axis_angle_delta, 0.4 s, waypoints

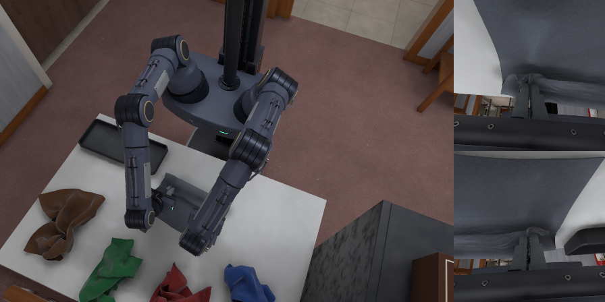R 461 -38 834, -71 1 -71, -1 -100 0, 3. L 464 137 835, -71 0 -70, 0 -100 0, 3. Base. Camera 798 261 1940, -45 -13 -88, -36 93 5

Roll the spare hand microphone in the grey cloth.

right position: 0.5 0.0 -0.4; rotation: -0.50 -0.85 0.16 0.4; gripper: 1.8
left position: 0.5 0.0 -0.4; rotation: -0.13 -0.99 0.08 0.7; gripper: 1.8
base: 0.0 0.0 0.0
